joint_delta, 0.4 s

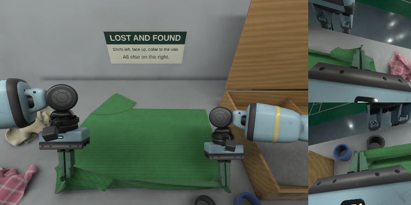R joints 88 45 -101 102 114 -98 55, 277 -231 94, -77 -1 -64, -2 100 0, 3. L joints 103 53 -102 116 120 -97 63, 273 241 189, -67 -1 -74, -1 100 -1, 3. Torso joints 484. Base. Head 0 46. Camera 137 0 608, 70 0 -72, 0 -100 0

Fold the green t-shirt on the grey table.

R528515512532508493521498 L532511514522515490518497 T488 B500500500 E500500
